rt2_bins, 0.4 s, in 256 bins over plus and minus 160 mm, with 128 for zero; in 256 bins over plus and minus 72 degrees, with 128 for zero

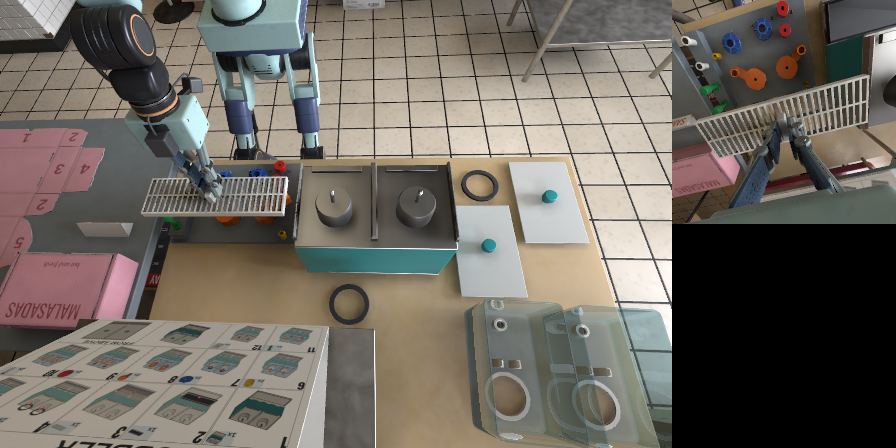R 592 36 261, 16 1 -99, -1 100 1, 13. Base. Camera 905 336 780, -41 -8 -91, -4 100 -7

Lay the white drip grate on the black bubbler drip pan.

0 84 180 150 128 126 128 255 128 128 128
